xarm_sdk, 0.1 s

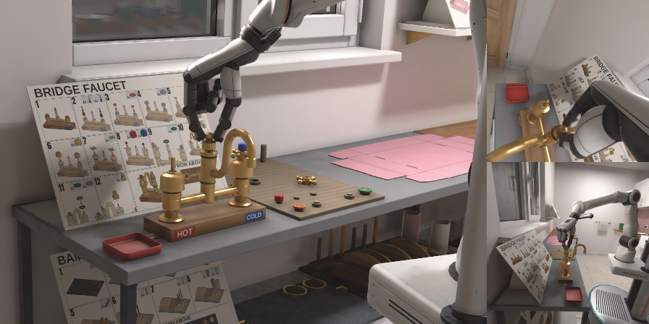R 541 349 194, -1 1 -100, 45 89 0, 3, tips 21 49 177, 23 84 178, 9 62 96, -14 57 85, -30 58 77. Base. Camera -927 921 559, 88 -39 -26, -39 -92 4
arm.set_servo_cartesian([540.8, 348.6, 194.4, 179.9, -0.8, 153.1])
arm.set_gripper_position(19)
arm.move_thumb(21.2, 48.9, 176.7)
arm.move_index(22.5, 84.2, 178.0)
arm.move_middle(8.7, 62.4, 96.0)
arm.move_ring(-13.8, 57.1, 84.8)
arm.move_little(-30.3, 57.5, 76.7)
base.move(0.0, 0.0, 0.0)

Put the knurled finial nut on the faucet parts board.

arm.set_servo_cartesian([541.2, 348.4, 196.8, 179.9, -0.8, 153.1])
arm.set_gripper_position(0)
arm.move_thumb(22.1, 57.9, 174.3)
arm.move_index(23.3, 78.1, 176.1)
arm.move_middle(8.7, 62.4, 92.0)
arm.move_ring(-13.8, 57.8, 81.8)
arm.move_little(-30.3, 58.5, 73.7)
base.move(-0.2, 0.0, 0.0)
